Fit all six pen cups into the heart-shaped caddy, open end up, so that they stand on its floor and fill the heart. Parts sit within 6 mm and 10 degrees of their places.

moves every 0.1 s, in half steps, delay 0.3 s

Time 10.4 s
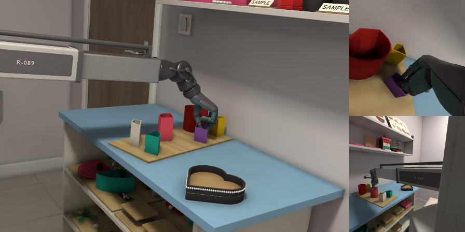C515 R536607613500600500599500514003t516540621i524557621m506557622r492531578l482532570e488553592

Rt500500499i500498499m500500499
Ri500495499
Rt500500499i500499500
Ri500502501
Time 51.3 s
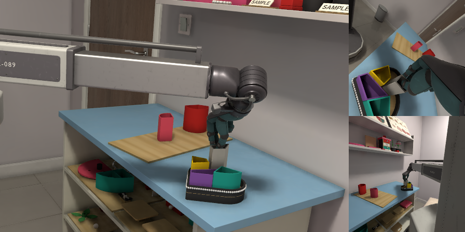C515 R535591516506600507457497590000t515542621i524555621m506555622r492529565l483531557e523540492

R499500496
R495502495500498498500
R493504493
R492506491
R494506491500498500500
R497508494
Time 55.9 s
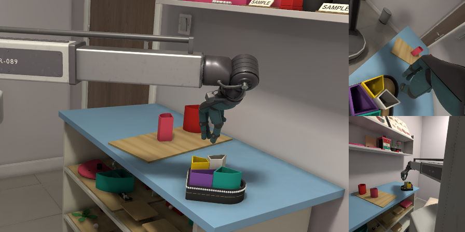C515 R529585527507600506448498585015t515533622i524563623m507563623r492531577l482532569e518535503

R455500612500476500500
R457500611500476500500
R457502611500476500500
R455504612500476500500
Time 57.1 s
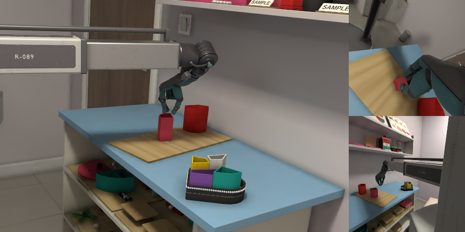C515 R501588597504600507413500549016t515532622i524563623m507563623r492531578l482532570e502537572

R485512539
R493506518
hold
hold
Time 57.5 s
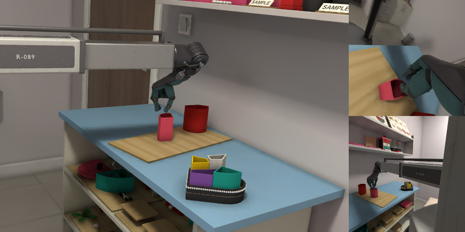C515 R496591610504600508410500543016t515532622i524563623m507563623r492531578l482532570e499540586

R502498498500498500500
R502498498
R502502498
R503510495500500502500
R505520495
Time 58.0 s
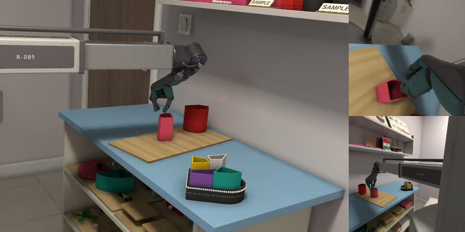C515 R495591611504600508409500542016t515532622i524563623m507563623r492531578l482532570e499540586

R504526497
R502526500498500500500
R502518500
R502510498t500503500i500496499m500496500
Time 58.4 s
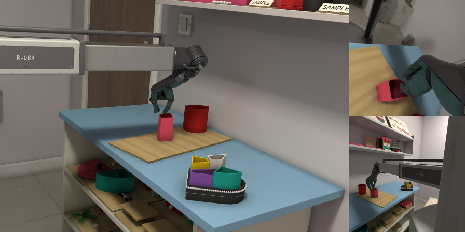C515 R496595610503600508409499542016t515532622i524563623m507563623r492531578l482532570e500544586

Rt500505500i500494499m500495500
Ri500496499m500495500
Rt500504500i500499500
Rt500499500
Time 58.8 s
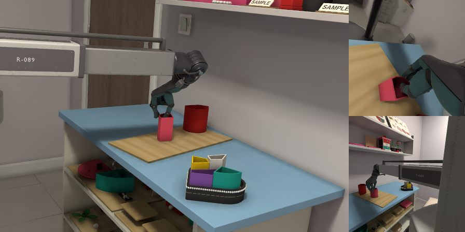C515 R496598611503600507409500542012t515534622i524560622m507561623r492531578l482532570e500546587

Rt501504498i499497499m499497498r500500499l501500499
Rt500501500i500499500m500498500l500500501
Rt500503500i500497499m500495500l500500501
Rt500502501
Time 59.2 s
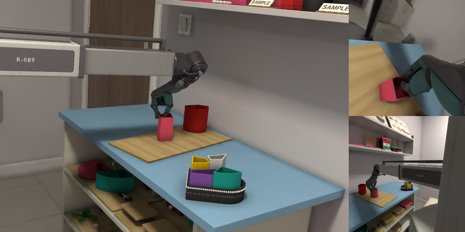C515 R496598610503600507409500542004t515538621i524557622m506556623r492531578l482532570e500546587

Rt500501501m499500500
Rt500499500i500504501m500501499
Ri500506502
Rt501507497m500495498l501500499
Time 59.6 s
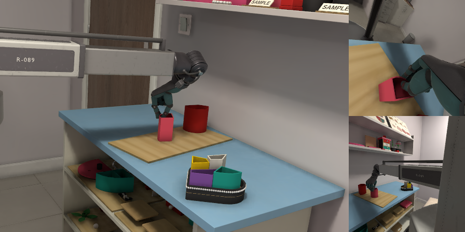C515 R496598610503600507409500542001t515539622i524555621m506554623r492531578l482532570e500546587

Rt501514495i499499500m499492497r500499496l501499497
Rt502517493i499495498m499490496l502499496
Rt501514494i499494498r500499496l502499496
Ri499494498r500499496l502500496
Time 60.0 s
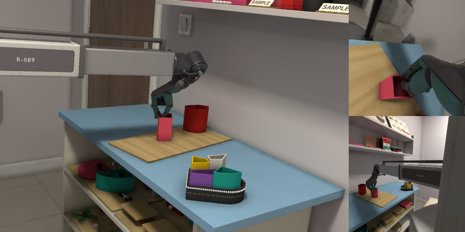C515 R496598610503600507409500542000t516542621i523561623m506553622r492531577l482532569e500546587

Rr500499496l501499496
Ri499495499r500499496l501499496
Rt500513494r500499496l501499496
Rr500499496
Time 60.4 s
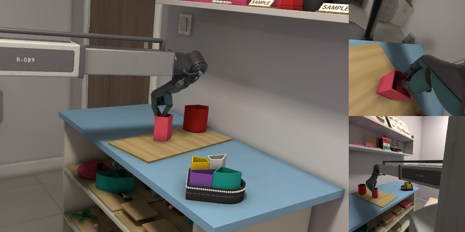C515 R496598610503600507409500542000t516543621i523560622m506552622r492530572l483531564e500546587

Rr500499496l500500498
Rm499491496r500499496
hold
Rr500500497l500501499
hold
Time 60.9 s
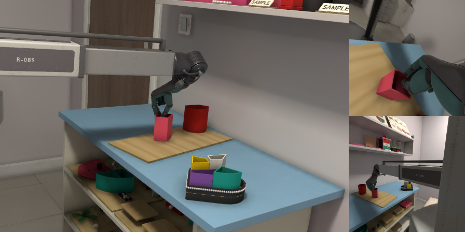C515 R496598610503600507409500542000t516543621i523560622m506552622r492528568l483530559e500546587

hold
R501494496t499513495r499501498l501501500
R501488496
R500478498
R502472498
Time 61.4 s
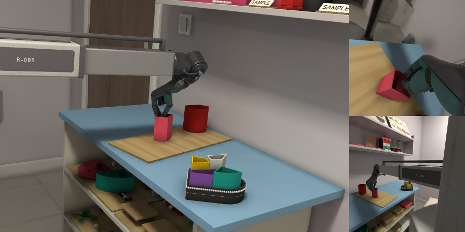C515 R496598610503600507409500542000t516542621i523560622m506552623r492528565l483531557e500546586

R512470488500506500500
R526476473500512502500
R539482458500520502500
R552488448500526500500
